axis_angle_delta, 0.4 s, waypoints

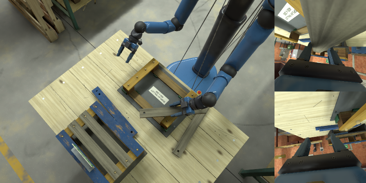R 630 -313 149, 78 8 -62, -10 100 0, 69. L 673 160 158, 58 -49 -65, 65 76 0, 53. Base. Camera 1083 278 1328, -27 -28 -92, -71 70 0

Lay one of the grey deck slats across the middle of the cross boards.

right position: 0.0 0.0 0.0
left position: -0.1 -8.0 -0.1; rotation: 0.00 0.00 -1.00 25.5; gripper: 4.3
base: 0.0 0.0 0.0
